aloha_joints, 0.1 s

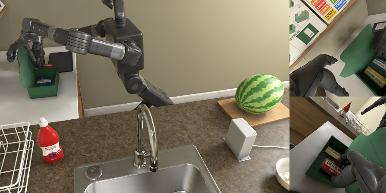R joints 63 43 -42 91 91 -86 -39, 501 -195 956, 0 0 -100, 23 97 0, 31, tips 15 23 124, 20 69 125, 4 69 125, -13 68 122, -27 64 109. L joints 124 22 -106 81 97 -60 37, 573 29 1121, 0 -1 -100, -91 41 0, 96, tips 15 12 123, 21 -105 124, 4 -107 126, -12 -107 121, -28 -104 103. Torso joints 272. Base. Camera 391 1363 1740, -30 -75 -59, -93 36 2
[2.161, 0.384, -1.851, 1.422, 1.697, -1.039, 0.647, 1.00, 0.015, 0.012, 0.123, 0.021, -0.105, 0.124, 0.004, -0.107, 0.126, -0.012, -0.107, 0.121, -0.028, -0.104, 0.103, 1.091, 0.752, -0.733, 1.590, 1.586, -1.502, -0.678, 0.32, 0.015, 0.023, 0.124, 0.020, 0.069, 0.125, 0.004, 0.069, 0.125, -0.013, 0.068, 0.122, -0.027, 0.064, 0.109, 0.272, 0.000, 0.000, 0.000]

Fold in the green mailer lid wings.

[2.162, 0.384, -1.851, 1.423, 1.698, -1.039, 0.648, 1.00, 0.015, 0.012, 0.123, 0.021, -0.105, 0.124, 0.004, -0.107, 0.126, -0.012, -0.107, 0.121, -0.028, -0.103, 0.103, 1.137, 0.657, -0.799, 1.562, 1.533, -1.464, -0.610, 0.17, 0.015, 0.041, 0.120, 0.021, 0.058, 0.123, 0.004, 0.063, 0.123, -0.012, 0.065, 0.120, -0.027, 0.064, 0.109, 0.271, 0.000, 0.000, 0.000]
